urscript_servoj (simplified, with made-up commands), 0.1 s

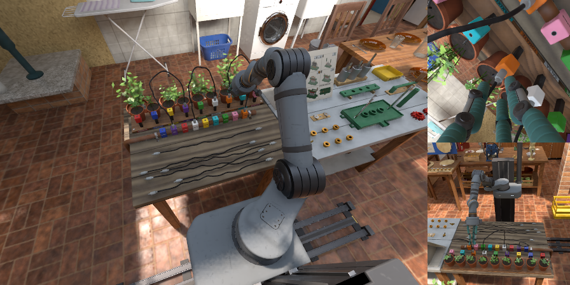R joints 57 -49 44 90 37 10 -140, 746 -185 161, 63 1 -77, -77 -4 -63, 27. Torso joints 766. Base. Head -17 54. Camera 11 147 790, 56 -17 -81, -29 -96 0
servoj([0.9970, -0.8603, 0.7657, 1.5741, 0.6483, 0.1784, -2.4470])
rq_move(202)
set_torso([0.766])
set_base([0.000, 0.000, 0.0000])
set_head([-0.2957, 0.9417])

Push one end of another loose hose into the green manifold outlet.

servoj([0.9603, -0.7972, 0.5592, 1.7625, 0.6279, 0.2141, -2.4641])
set_base([0.000, 0.000, -0.0002])
